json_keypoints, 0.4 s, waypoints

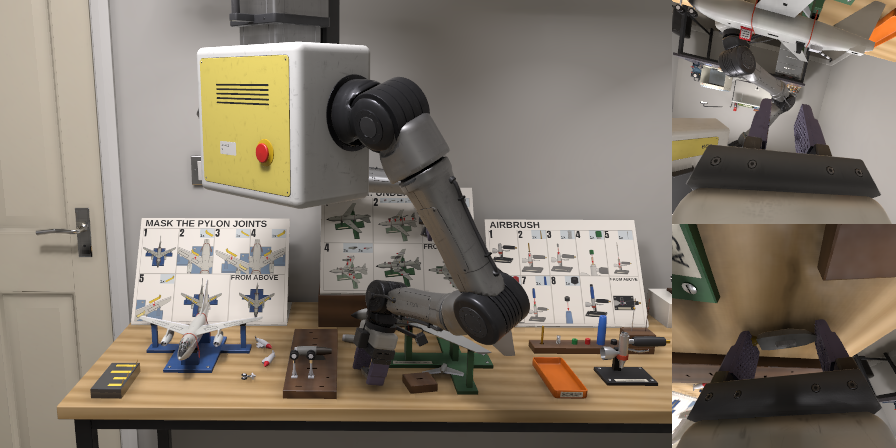R 201 -45 18, -21 11 -97, -41 -91 -1, 70. L 485 -11 281, -64 -54 -55, 68 -73 -7, 31. Base. Camera -791 -967 643, 68 70 -21, 72 -69 0
{"right": {"points": [225.9, -58.2, 134.8, 219.0, -3.8, 19.0, 182.1, -86.0, 17.6]}, "left": {"points": [561.2, 53.7, 347.2, 502.2, -29.5, 279.1, 467.7, 7.9, 282.4]}, "base": [0.0, 0.0, 0.000]}

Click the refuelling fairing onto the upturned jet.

{"right": {"points": [245.6, -102.4, 173.4, 224.5, -36.1, 66.8, 186.7, -111.9, 60.9]}, "left": {"points": [478.7, 50.8, 335.7, 453.7, -53.0, 275.3, 416.0, -22.5, 259.8]}}
